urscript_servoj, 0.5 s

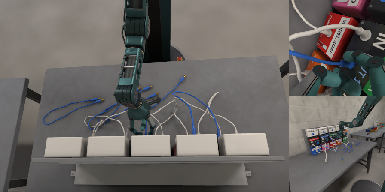R joints 9 29 66 10 -97 -9, 623 -26 922, 63 15 -76, 78 -9 62, 34, tips 0 29 106, 20 12 153, -20 12 152. Torso joints 805. Base. Camera 769 67 1799, -33 -10 -94, 1 99 -11
servoj([0.1487, 0.4997, 1.1494, 0.1721, -1.6915, -0.1592])
rq_move(196)
set_thumb([0.000, 0.029, 0.106])
set_index([0.020, 0.012, 0.153])
set_middle([-0.020, 0.012, 0.152])
set_torso([0.805])
set_base([0.000, 0.000, 0.0000])

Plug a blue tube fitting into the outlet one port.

servoj([0.1707, 0.3168, 1.5869, 0.1566, -1.9080, -0.3199])
rq_move(195)
set_middle([-0.021, 0.012, 0.153])
